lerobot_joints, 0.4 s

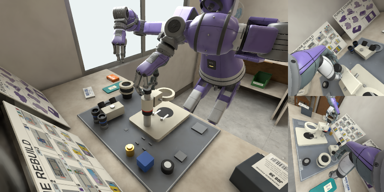R joints 68 81 -14 117 99 -77 -9, 447 -310 218, 0 -1 -100, 76 65 -1, 54, tips 15 13 125, 23 82 125, 6 81 125, -10 40 66. L joints 136 26 -93 100 70 -73 65, 571 0 208, -1 0 -100, -97 23 1, 36, tips 15 -21 125, 24 -72 125, 6 -72 125, -10 -41 65. Torso joints 343. Base. Camera 932 361 514, -58 -60 -55, -72 69 -1
{"right_j1.pos": 68.2, "right_j2.pos": 80.8, "right_j3.pos": -13.6, "right_j4.pos": 116.8, "right_j5.pos": 98.6, "right_j6.pos": -77.2, "right_j7.pos": -8.5, "right_grip.pos": 56, "right_thumb_x.pos": 14.9, "right_thumb_y.pos": 12.5, "right_thumb_z.pos": 124.7, "right_index_x.pos": 23.5, "right_index_y.pos": 81.6, "right_index_z.pos": 125.4, "right_middle_x.pos": 5.9, "right_middle_y.pos": 81.3, "right_middle_z.pos": 125.2, "right_ring_x.pos": -10.0, "right_ring_y.pos": 40.3, "right_ring_z.pos": 65.7, "left_j1.pos": 136.1, "left_j2.pos": 26.5, "left_j3.pos": -93.4, "left_j4.pos": 100.3, "left_j5.pos": 69.9, "left_j6.pos": -73.5, "left_j7.pos": 65.2, "left_grip.pos": 37, "left_thumb_x.pos": 15.2, "left_thumb_y.pos": -21.4, "left_thumb_z.pos": 124.5, "left_index_x.pos": 24.0, "left_index_y.pos": -72.5, "left_index_z.pos": 125.0, "left_middle_x.pos": 6.4, "left_middle_y.pos": -72.2, "left_middle_z.pos": 125.0, "left_ring_x.pos": -9.8, "left_ring_y.pos": -40.5, "left_ring_z.pos": 65.2, "t1.pos": 342.6, "forward.pos": 0.0, "left.pos": 0.0, "turn_left.pos": 0.0}

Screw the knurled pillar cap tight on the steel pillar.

{"right_j1.pos": 68.1, "right_j2.pos": 80.8, "right_j3.pos": -13.7, "right_j4.pos": 116.7, "right_j5.pos": 98.5, "right_j6.pos": -77.1, "right_j7.pos": -8.5, "right_grip.pos": 57, "right_thumb_x.pos": 14.9, "right_thumb_y.pos": 12.3, "right_thumb_z.pos": 124.7, "right_index_x.pos": 23.9, "right_index_y.pos": 82.3, "right_index_z.pos": 125.4, "right_middle_x.pos": 5.9, "right_middle_y.pos": 81.5, "right_middle_z.pos": 125.9, "right_ring_x.pos": -10.0, "right_ring_y.pos": 40.3, "right_ring_z.pos": 65.2, "left_j1.pos": 138.3, "left_j2.pos": 11.0, "left_j3.pos": -96.4, "left_j4.pos": 88.0, "left_j5.pos": 71.6, "left_j6.pos": -100.7, "left_j7.pos": 109.7, "left_grip.pos": 26, "left_thumb_x.pos": 15.2, "left_thumb_y.pos": -27.3, "left_thumb_z.pos": 124.5, "left_index_x.pos": 24.0, "left_index_y.pos": -68.5, "left_index_z.pos": 125.0, "left_middle_x.pos": 6.4, "left_middle_y.pos": -65.6, "left_middle_z.pos": 125.1, "left_ring_x.pos": -9.9, "left_ring_y.pos": -40.5, "left_ring_z.pos": 65.7, "t1.pos": 342.9, "forward.pos": 0.0, "left.pos": -0.1, "turn_left.pos": 0.0}
